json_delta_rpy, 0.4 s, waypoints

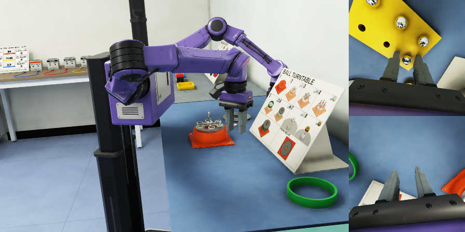R 441 -261 1011, 0 0 -100, -89 46 0, 34. L 580 280 887, 0 0 -100, 43 -90 0, 30. Base. Camera 533 -1302 1385, -26 92 -30, 97 25 -7

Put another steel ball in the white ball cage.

{"right": {"position": {"x": -0.2, "y": 0.0, "z": -0.1}}, "left": {"position": {"x": -0.2, "y": -0.3, "z": 0.1}, "rotation": {"roll": 0.4, "pitch": -0.3, "yaw": 0.0}, "grip": 0.01}, "base": {"forward": 0.1, "left": 0.0, "turn_left": 0.0}}
